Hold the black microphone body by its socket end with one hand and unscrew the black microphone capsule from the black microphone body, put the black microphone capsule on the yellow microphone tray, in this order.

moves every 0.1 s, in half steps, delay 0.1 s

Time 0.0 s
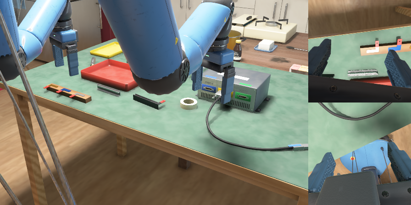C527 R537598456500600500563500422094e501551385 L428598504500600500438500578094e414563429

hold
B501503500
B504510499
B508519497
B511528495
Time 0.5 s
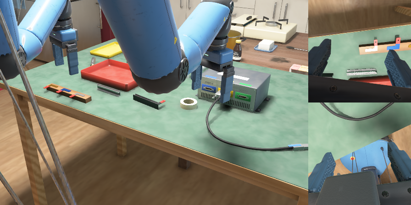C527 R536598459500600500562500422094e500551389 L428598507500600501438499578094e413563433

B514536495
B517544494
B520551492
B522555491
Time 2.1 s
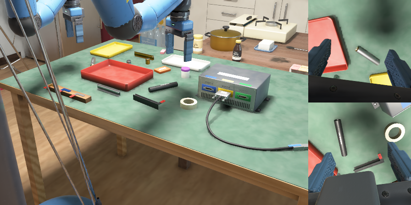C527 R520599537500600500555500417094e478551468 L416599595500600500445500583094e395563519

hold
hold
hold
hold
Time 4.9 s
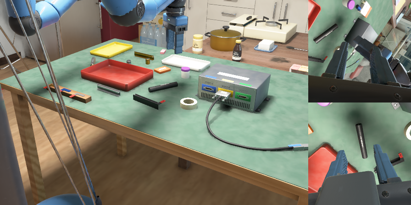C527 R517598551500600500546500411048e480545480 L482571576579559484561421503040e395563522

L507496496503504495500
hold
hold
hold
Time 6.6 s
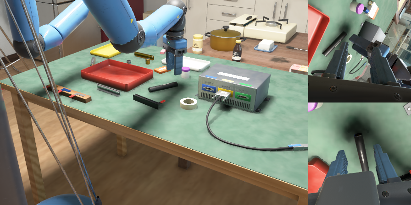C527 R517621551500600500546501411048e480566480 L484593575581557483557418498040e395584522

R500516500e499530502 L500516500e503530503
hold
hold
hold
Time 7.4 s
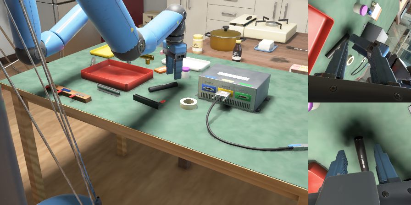C527 R517625551500600500546500411048e480570480 L484595576581557483557418498040e395588522

R497540497
R498536499
R500528500
R500522500
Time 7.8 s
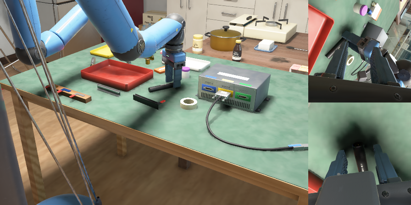C527 R517633551500600499547499412048e479570480 L484595575581557483557418498040e395588522

R500512500
hold
hold
R500500500500500500460
R500500500500500500460
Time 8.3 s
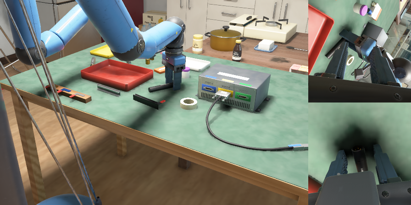C527 R517634551500600500547500412048e480570480 L484595575581557483557418498040e395588522

R500498500500500500460
R500498500500500500460
hold
hold
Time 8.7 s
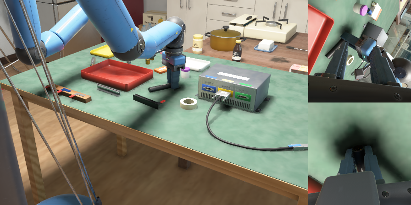C527 R517634551500600500547500412019e480570480 L484595576581557483557418498040e395588522

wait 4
R500482500 L509494496506506493500
R502464501500502500500 L518486494512514487500
R505446503501510504500 L525482492515518481500
R514436508503520511500 L530482489518518480500
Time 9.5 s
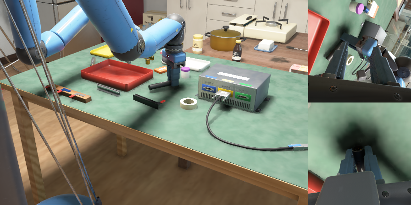C527 R517630551500600500546500411019e479570480 L486594575582553481553416492040e395588523

R529442516506536522500 L534484488518518480500
R541456523510550532500 L538488489517516482500
R545468524510554534500 L540498490511510489500
R541472523508552531500 L540510488504504493500
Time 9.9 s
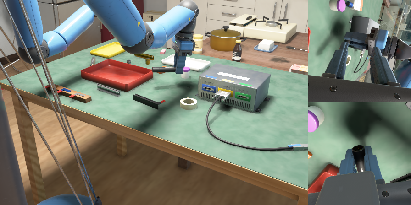C527 R522618554485599507521510403019e488564484 L494591573587544477538411474040e397588525

R536474522509546527500 L536514489
R534476521508542523500 L532512490
R530480518507536520500 L527512491
R525484515506530518500 L525512492
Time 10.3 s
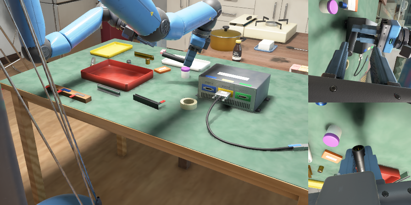C527 R531613560470593521482516403019e498556485 L502593570588541476534410472040e399588527

R514490508504518509500 L522512494
L518510494
L509504496
hold
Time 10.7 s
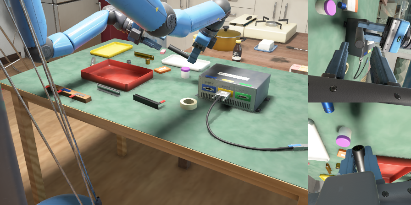C527 R535611562466590528466516407019e501554485 L508596569588541476534411472040e400587528

L500498500
hold
hold
hold
L514506495
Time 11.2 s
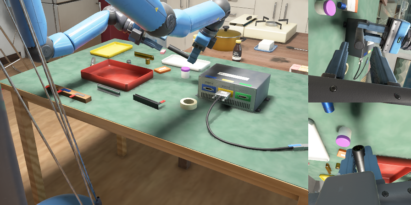C527 R535611562466590528467516407019e501554485 L508596569588541476534410472040e401587528

L529514491502502499500
L534516490
L532516490
L527512493
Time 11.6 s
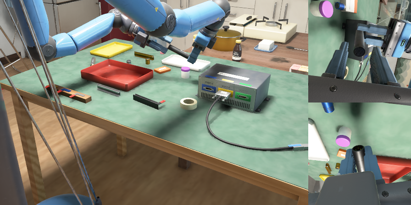C527 R535611562466590528467516407019e501554485 L515600567588541475534411471040e403587529

L520508495
L509504496
hold
hold
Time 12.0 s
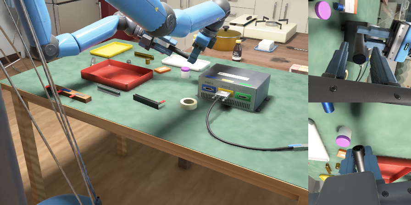C527 R534611562466590528467516407019e501554485 L518601566588541475534411470040e405587530

hold
hold
L500500500500500500460
hold
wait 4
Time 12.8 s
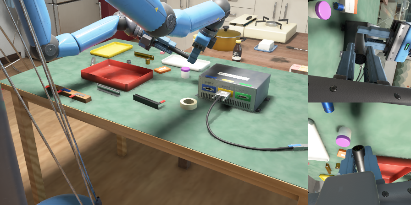C527 R534611562466590528467516407019e501554485 L518601566588541475534411471020e405587530

hold
hold
L498498499485494502500
L498498499460482510500
L500498500435470518500
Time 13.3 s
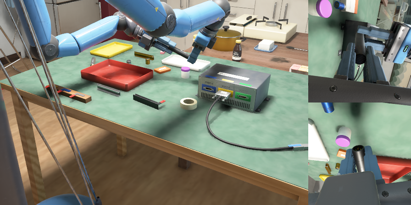C527 R534611562466590528467516407019e501554485 L517601566588541475538409485019e405587530

L500498500413460524500
L500500500402454528500
L498500499399452529500
L498498499397452529500
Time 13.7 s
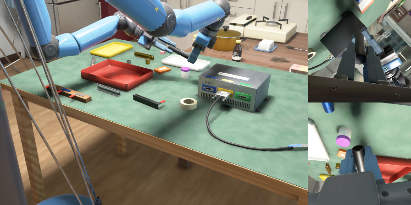C527 R535611562466590528467516407019e501554485 L518601566588541475548428551019e405587530

L500498500397452529500
L500498500398452527500
L500498500398452527500
L500498500399454529500
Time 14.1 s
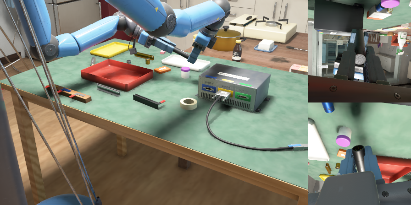C527 R535611562466590528467517407019e501554485 L517601566588541475527499596019e405587530

L500498500397454529500
L500498500398452527500
L498498499397452529500
L498498499399452529500
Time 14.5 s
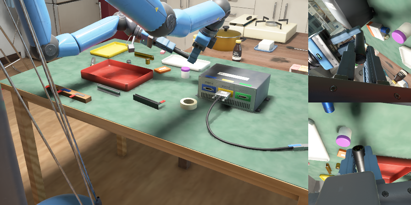C527 R535611562466590528467516407019e501554485 L517601566588541475487571570019e405587530

L500498500397452529500
L500500500398452527500
L500500500400452527500
L500500500397452529500
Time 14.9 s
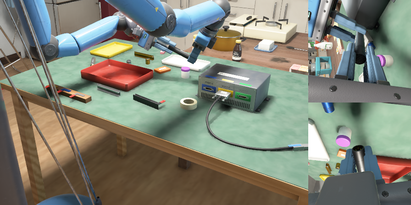C527 R535611562466590528467516407019e501554485 L517601566588540475456590491019e405587530

L500498500397452529500
L498498499397452529500
L498498499397452529500
L498498501397452529500
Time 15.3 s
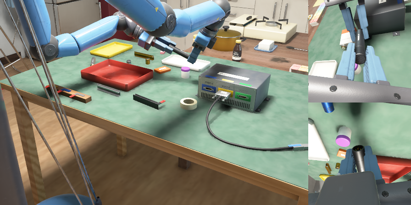C527 R534611562466590528467516407019e501554485 L517601566588541476461532414019e404587530

L496498501400454527500
L496498501408458525500
L496498501424464521500
R502500499 L496496501449476513500
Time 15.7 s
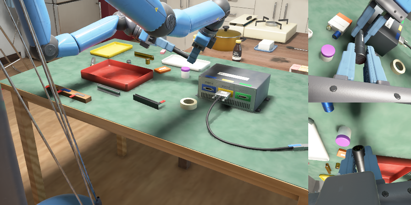C527 R534611562466590528467516407019e501554485 L517601566588541476488469406019e404587530

L496498501476490506500
hold
hold
L498498499501500498513
L502500499505502497500
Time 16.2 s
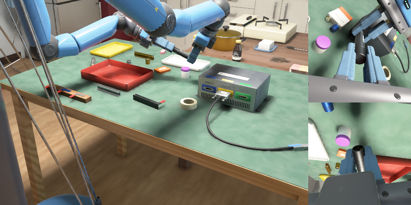C527 R534611562466590528467516407019e501554485 L517601566588541475497453412019e404587530

L501498498527512493500
L500498500554524485500
L500500500578536477500
L500500500594544473500
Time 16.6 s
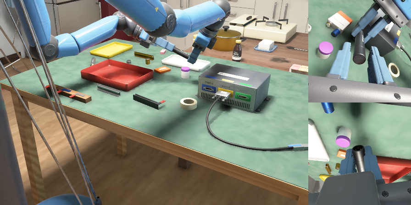C527 R535611562466590528467516407019e501554485 L517601566588541476487473405032e404587530

L498500499600548473500
L499500498601548471500
L501500498603548471500
L500498500603546471500
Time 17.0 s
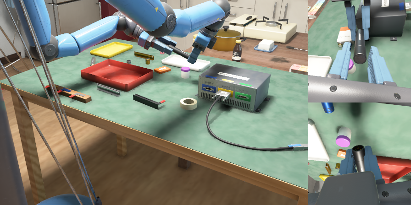C527 R535611562466590528467516407019e501554485 L517601566588540475455556430032e404587530

L500498500603546471500
L498500499603548471500
L500500500603548471500
L500498500601548471500
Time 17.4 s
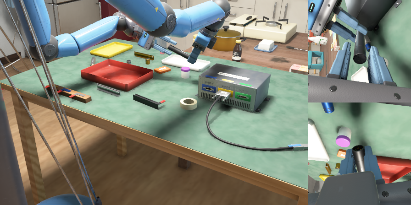C527 R535611562466590528467516407019e501554485 L517601566588540475458591499032e404587530

L501498498600548473500
L500500500603546471500
L500500500603546471500
L498500499603546471500
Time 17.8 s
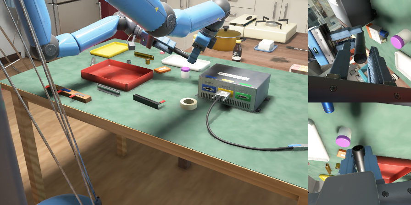C527 R535611562466590528467516407019e501554485 L518601566588540475491566574032e405587530

L498498499601548471500
L498498499603548471500
L500498500603546471500
L500500500603546471500
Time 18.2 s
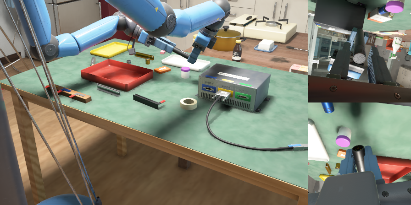C527 R535611562466590528467516407019e501554485 L517601566588540475531493595032e405587530

L500500500603548471500
L500500500603548471500
L500500500601546471500
L500500500598544472500
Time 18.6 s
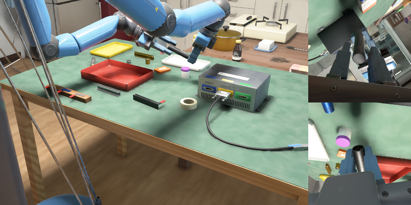C527 R535611562466590528467516407019e501554485 L517601566588541475548424544032e405587530

L499498498585538477500
L499498498565530482500
L500500500536518489500
L500500500511506497500
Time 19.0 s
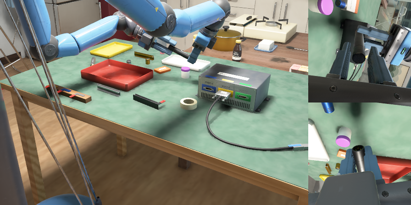C527 R535611562466590528467516407019e501554485 L517601566588541475535410476032e404587530

L500500500502500501500
hold
L498498499500500500468
hold
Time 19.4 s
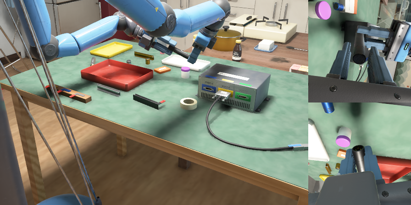C527 R535611562466590528467516407019e501554485 L517601566588541475534411471032e405587530

L500500500
hold
hold
hold
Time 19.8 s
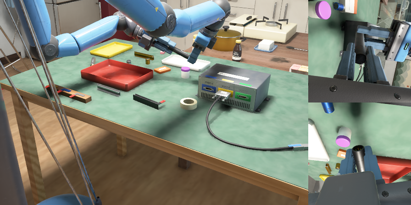C527 R535611562466590528467516407019e501554485 L517601566588541475533410471019e405587530

L500498500496498501500
L500498500473488507500
L500498500448476515500
L500500500424464521500
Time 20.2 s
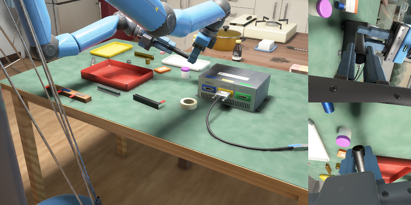C527 R535611562466590528467516407019e502553485 L517601566588541475537409480019e405587530

L501500498406456525500
L501500498400452527500
L500498500397452529500
L500498500397454529500
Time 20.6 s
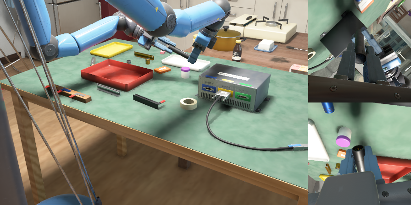C527 R535611562466590528467516407019e502554485 L517601566588541476547428551019e404587530

L500498500397454529500
L500498500397452529500
L500498500397452529500
L501498498398454527500
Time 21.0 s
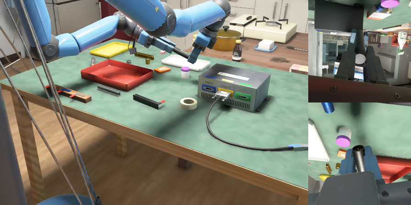C527 R535611562466590528466516407019e502553485 L517601566588541475528499596019e405587530

L500498500398452527500
L500498500397452529500
L500498500397454529500
L500500500398454527500
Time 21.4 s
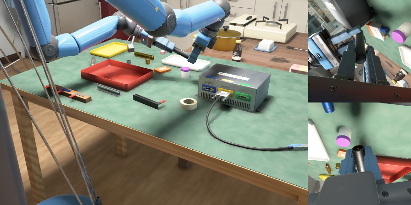C527 R535611562466590528467516407019e502553485 L517601566588541475487571570019e404587530

L500500500398452527500
L500498500397452529500
L500498500397452529500
L500498500397452529500
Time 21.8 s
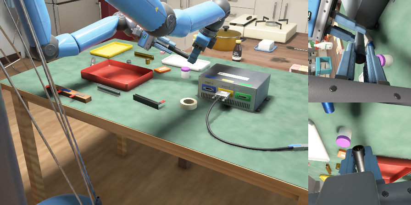C527 R535611562466590528466516407019e501554485 L517601566588541475456590492019e404587530

L500500500400452527500
L500498500398452527500
L498498499397452529500
L498498501397452529500
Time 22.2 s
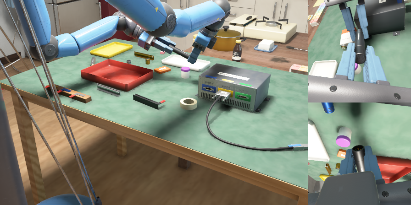C527 R535611562466590528467516407019e501554485 L517601566588541475458542419019e404587530

L498498501402454528500
L496498501415460523500
L496496501435470518500
L496496501464484509500
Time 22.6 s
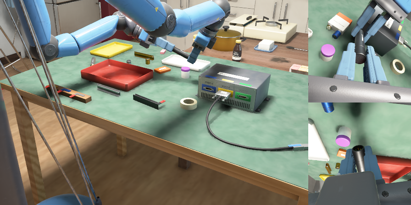C527 R534611562466590528467516407019e501554485 L517601566588541476491463407019e404587530

L496498501489494503500
L498498499498498499500
R502500499500500500500
hold
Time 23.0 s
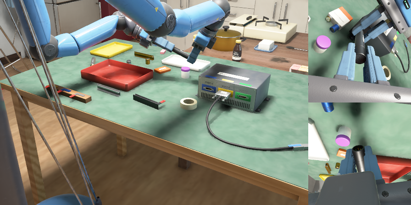C527 R534611562465590528467516407019e501554485 L517601566588541476497453412019e404587530

L498498501501500498513
L500498500
L502500499505502497500
L502500499527514491500
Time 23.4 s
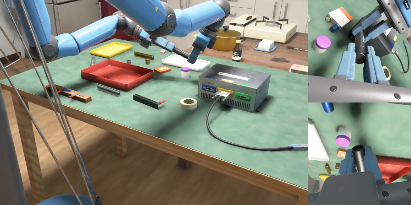C527 R534611562466590528467516407019e501553485 L517601566588541476497453412019e404587530

L500500500554526485500
L498500499578536479500
L500498500594542473500
L501498498601546471500
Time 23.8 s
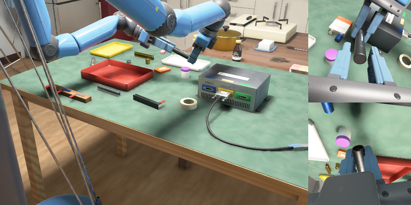C527 R535611562466590528467516407019e502553485 L517601566588541476473499404032e405587530

L499500498603548471500
L498500499603548471500
L500500500603548471500
L500500500601548471500
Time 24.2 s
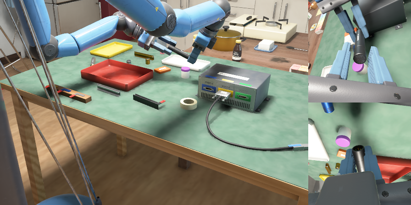C527 R534611562466590528467516407019e502553485 L517601566588540476453571447032e404587530

L500498500601548471500
L500498500603546471500
L500498500603546471500
L499500498603548471500
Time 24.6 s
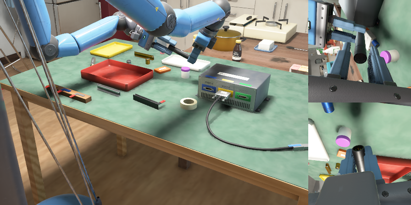C527 R534611562466590528467516407019e502553485 L517601566588540475471587540032e404587530

L498500499603548471500
L500500500603546471500
L500500500603546471500
L500500500602548473500
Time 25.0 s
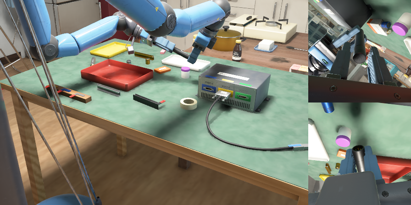C527 R534611562466590528467516407019e502553485 L517601566588540475506542591032e404587530

L500498500600548473500
L500498500601548471500
L498500499603546471500
L498500499603546469500
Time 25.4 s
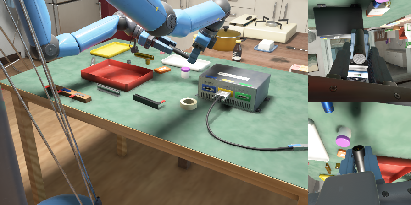C527 R535611562466590528467516407019e502553485 L517601566588541475543454578032e405587530

L501498498603548471500
L500500500603548471500
L500500500600546473500
L500500500585538477500
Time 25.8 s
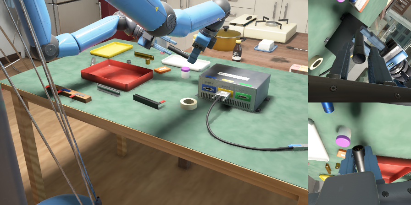C527 R534611562466590528467516407019e502553485 L517601566588541475545412514032e405587530

L500498500565530482500
L498498499536518489500
hold
hold
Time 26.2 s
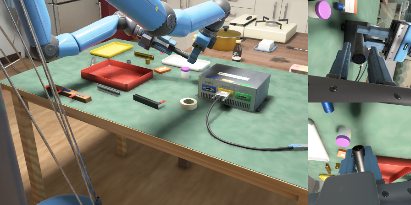C527 R534611562466590528467516407019e502553485 L517601566588541475533410471032e405587530

hold
L500500500500500500468
hold
hold
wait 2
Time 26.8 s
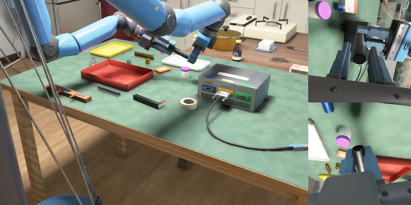C527 R534611562466590528467516407019e502553485 L517601566588541475533410471028e405587530

hold
hold
hold
L501500498486492505500
L501500498462482511500
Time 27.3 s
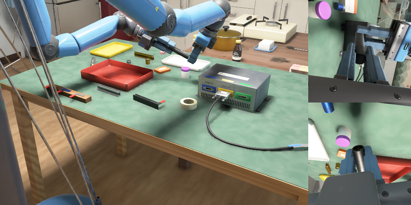C527 R535611562465590528467516407019e502553485 L517601566588541475535410475019e405587530

L500498500435470518500
L500498500413460524500
L500498500402454528500
L500500500400452527500
